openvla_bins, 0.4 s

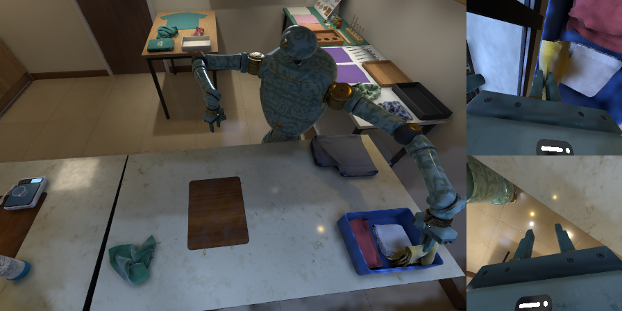R -101 -156 1175, 0 61 79, -62 62 -48, 43. L 709 340 773, 4 91 41, -8 -40 91, 8. Base. Camera 981, -1 -61 -79

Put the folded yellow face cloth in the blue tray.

128 128 128 128 128 128 99 126 131 159 142 126 129 11 128 128 128
